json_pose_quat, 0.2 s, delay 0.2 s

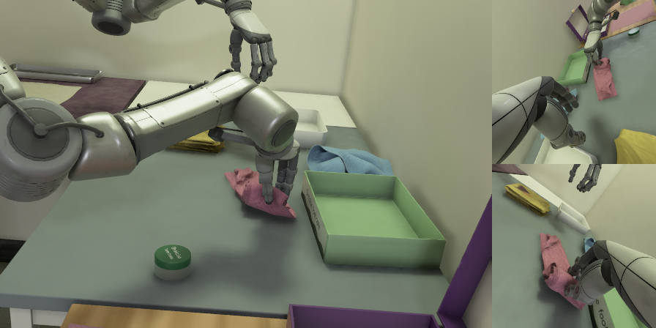R 662 -64 48, 7 17 -98, 35 92 19, 7, tips 16 35 135, 27 57 136, 5 57 136, -11 52 132. L 618 266 192, 0 0 -100, -62 79 0, 48, tips 13 -18 134, 25 -82 136, 7 -83 135, -11 -83 131. Base. Camera 534 -1009 467, 8 93 -36, 100 -5 8
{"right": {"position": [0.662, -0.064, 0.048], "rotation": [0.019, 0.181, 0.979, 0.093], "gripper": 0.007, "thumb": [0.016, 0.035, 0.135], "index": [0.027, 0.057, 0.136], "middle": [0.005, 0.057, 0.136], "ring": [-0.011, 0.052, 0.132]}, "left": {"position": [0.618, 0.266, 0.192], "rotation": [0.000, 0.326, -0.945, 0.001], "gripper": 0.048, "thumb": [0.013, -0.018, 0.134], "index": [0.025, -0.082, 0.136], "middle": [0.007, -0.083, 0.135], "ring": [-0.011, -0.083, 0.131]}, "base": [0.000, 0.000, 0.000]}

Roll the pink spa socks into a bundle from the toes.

{"right": {"position": [0.659, -0.045, 0.072], "rotation": [0.003, 0.093, 0.995, -0.029], "gripper": 0.000, "thumb": [0.021, 0.071, 0.120], "index": [0.021, 0.040, 0.127], "middle": [0.005, 0.047, 0.131], "ring": [-0.011, 0.047, 0.129]}, "left": {"thumb": [0.013, -0.019, 0.134]}}
